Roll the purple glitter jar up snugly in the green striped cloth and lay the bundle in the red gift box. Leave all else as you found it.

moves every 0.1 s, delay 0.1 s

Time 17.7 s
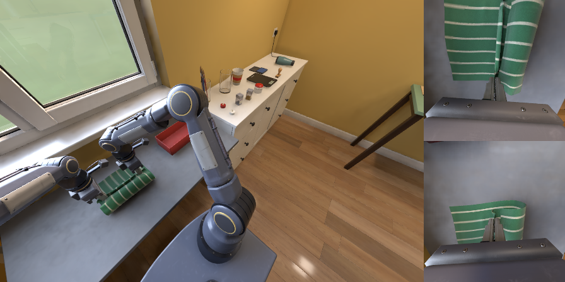C549 R415652334500600500574500433002e485557333 L389652304500600500574500433002e404553238

R498499502 L498499502
R497498503500500501500 L497498503
R496496504501500501500 L496496504
R495493504502500502500 L495492504
R495488503502500502509 L496487503500500500540
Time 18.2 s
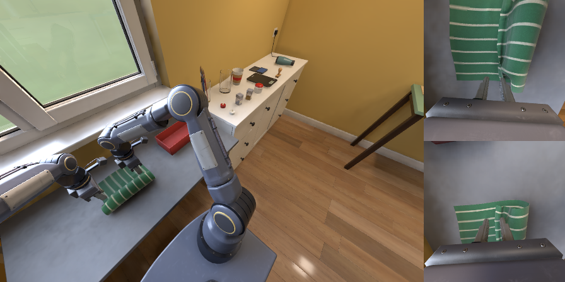C549 R413650335499600501574502433024e485558334 L387650306500600500574500433024e404553239

R499478499503500503500 L497477498500500500540
R503472491504500505500 L496468492500500500540
R507479473505500506500 L488467481500500501540
R510491459506500506500 L478472470500499500540
R511498452506500506500 L471474464500500500529
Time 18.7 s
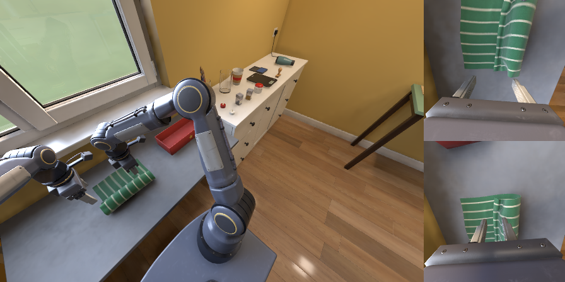C549 R414641328491599508574513434033e491551329 L382637301500600500574500433088e405550233

R512502451505500506500 L471476463500500500500
R512508455505500506500 L477481469
R511515460504500505500 L481484476
R507524475502500503500 L490491487
R502528491 L497497496
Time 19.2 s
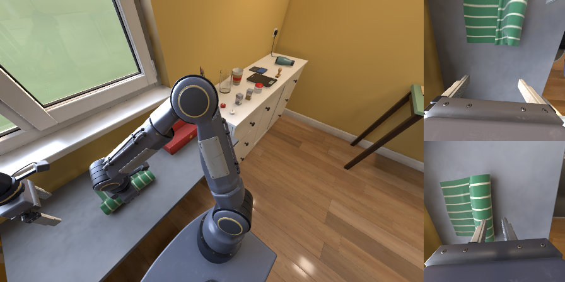C549 R420645305480596518572527436033e492544318 L369626285500600500574500433110e406546220

R494515506500500500500
R487499513
R482492517
R481493517
R481495517
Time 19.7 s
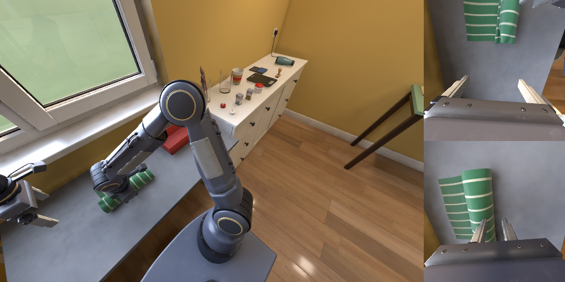C549 R413649310480596518572527436033e486547319 L369626285500600500575500433110e406546219

R481496518
R481498518
R481499517
R482498517
R482496517
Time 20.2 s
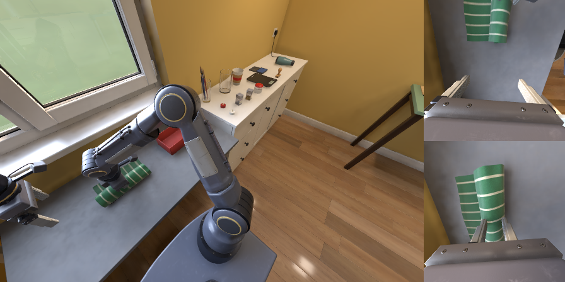C549 R403648320480596518572527436033e482551323 L369626285500600500575500433110e406546219

R481494517
R481494517
R481496517
R481497517
R482498517
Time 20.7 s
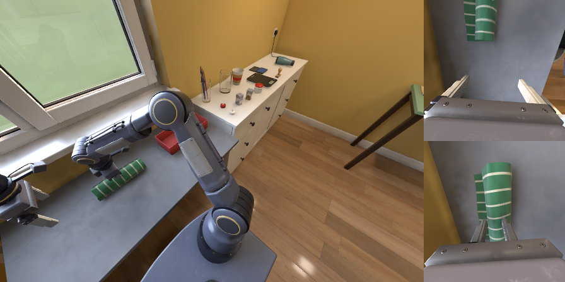C549 R392646329480596518572526436033e476557326 L369626285500600500575500433110e406546219

R484500515
R490500509
Re497506504
hold
hold
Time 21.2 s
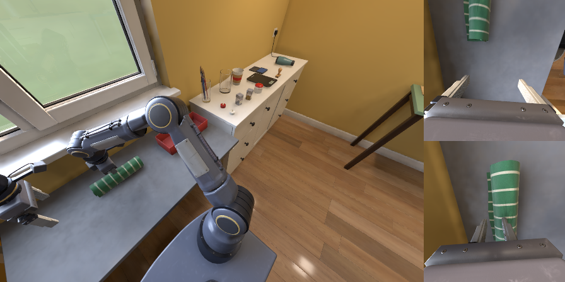C549 R386645334480596518572526436033e472562328 L369626285500600500575500433110e406546219

hold
hold
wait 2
R509494493
R519489485
R530490476
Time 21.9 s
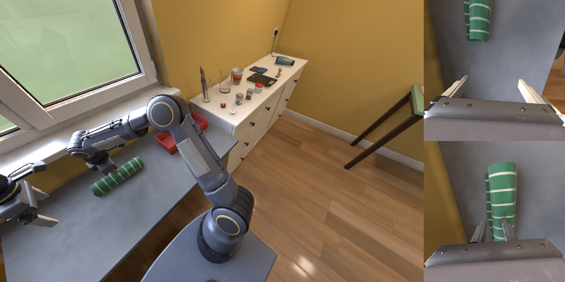C549 R389644332480596518572527436033e473561327 L369626285500600500575500433110e406546219

R537499470
R530515476499500499500
R518526486
R501519501
R487503511
